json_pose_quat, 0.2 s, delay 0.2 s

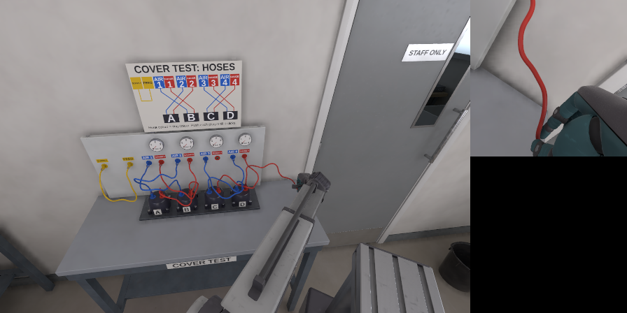R 30 -747 950, 7 -17 -98, 39 -90 18, 0, tips 22 39 122, 22 57 121, 6 36 87, -9 31 78, -18 33 70. Base. Head -64 35. Camera -10 89 1696, 35 -74 -58, -90 -43 0
{"arm": {"position": [0.030, -0.747, 0.950], "rotation": [0.089, 0.975, 0.202, 0.016], "gripper": 0.000, "thumb": [0.022, 0.039, 0.122], "index": [0.022, 0.057, 0.121], "middle": [0.006, 0.036, 0.087], "ring": [-0.009, 0.031, 0.078], "little": [-0.018, 0.033, 0.070]}, "base": [0.000, 0.000, 0.000], "head": [-1.123, 0.615]}

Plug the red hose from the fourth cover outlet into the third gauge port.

{"arm": {"position": [-0.004, -0.694, 0.939], "rotation": [0.086, 0.983, 0.163, 0.012], "thumb": [0.022, 0.044, 0.120], "index": [0.021, 0.050, 0.119], "little": [-0.018, 0.033, 0.071]}}
